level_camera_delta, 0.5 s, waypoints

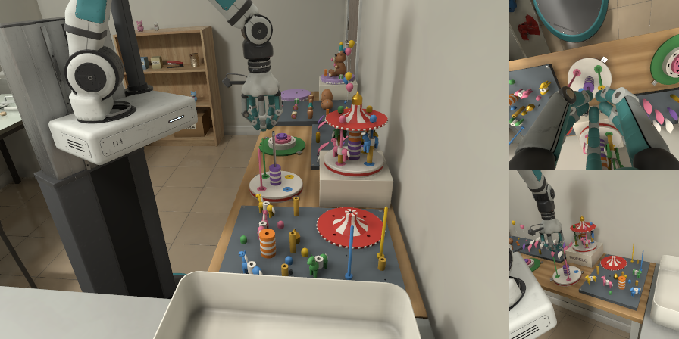R 0 352 951, 1 100 0, 96 -1 29, 16, tips 0 -16 147, 16 -5 147, 9 13 147, -9 13 147, -16 -5 147. Base. Camera 533, -3 46 89, 100 7 0

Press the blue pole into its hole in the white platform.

R544464378500498501501t500500500i500500500m499500500r500501500l499500500 B500500500
